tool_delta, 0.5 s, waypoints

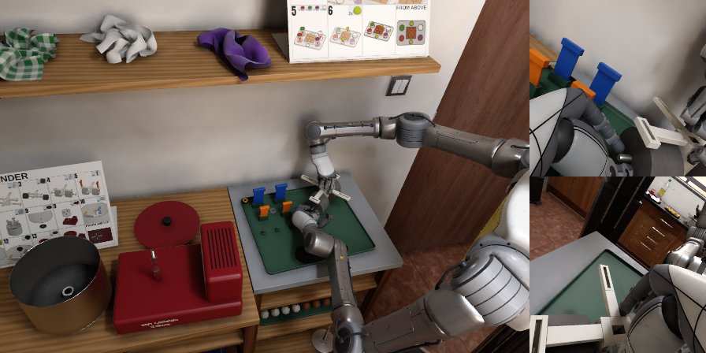R 309 1004 1053, 6 100 1, 37 -1 -93, 18, tips 15 28 133, 17 77 135, 7 48 68, -11 46 60. L 257 1049 970, 49 44 75, 85 -2 -53, 6, tips 16 -34 134, 17 -67 136, 7 -47 80, -11 -44 71. Base. Camera 1915, 5 67 74, 100 -7 0

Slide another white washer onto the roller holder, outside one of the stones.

R505503491500500496485t503540482i506457481m500500500r500499501 L517497469486487509506t499505500i499495499m500500500r500500500 B500500500
